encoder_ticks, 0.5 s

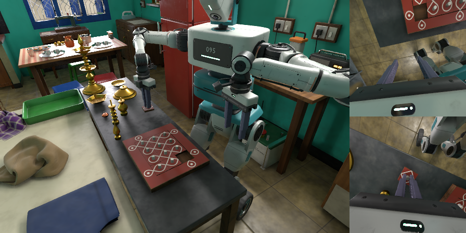R joints 90 83 -103 138 -99 81 55, 290 -312 45, 0 0 -100, -1 100 0, 12. L joints 92 66 -80 140 -80 97 -123, 291 233 146, 0 0 -100, -31 -95 0, 70. Torso joints 332. Base. Camera 885 551 634, -57 -62 -55, -71 70 -5
3073,2991,878,3617,917,2975,2676,12,3097,2794,1136,3639,1136,3151,650,70,332,0,0,2048

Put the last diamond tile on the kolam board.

3105,2699,906,3554,985,2983,2879,9,3093,2795,1133,3641,1130,3148,650,70,334,0,0,2048
